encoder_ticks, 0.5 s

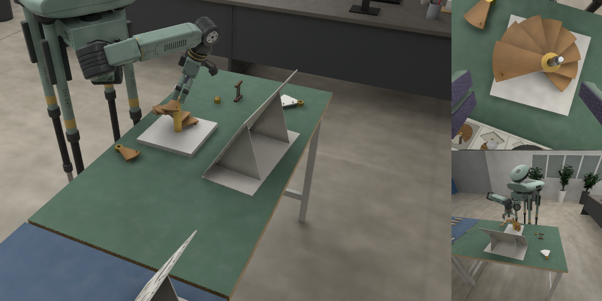R joints 31 118 -75 113 -44 108 44, 502 158 208, -27 -26 -93, -70 71 0, 120. Torso joints 612. Base. Camera 1691 -551 947, -65 49 -58, 60 80 1
2405,3386,1198,3335,1552,3277,2547,120,612,0,0,2048

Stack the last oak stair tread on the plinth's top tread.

2404,3387,1198,3336,1553,3276,2549,120,612,-12,14,2061
